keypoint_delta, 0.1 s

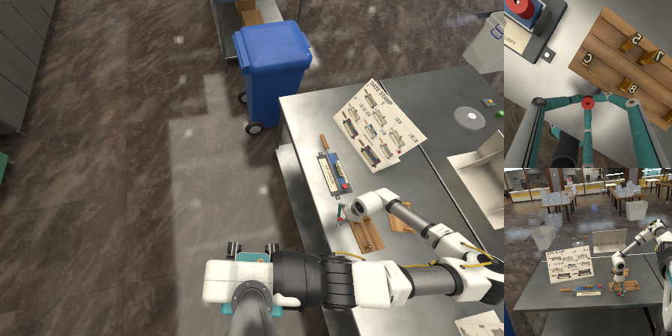R 444 1135 239, 0 100 0, 30 0 -96, 22, tips 0 -17 199, 15 9 200, -15 9 200. Base. Camera 1997, -1 91 42, 100 1 0

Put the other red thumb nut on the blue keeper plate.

R500500500505500485496500514t500513496i483489493m517491493 B500500500
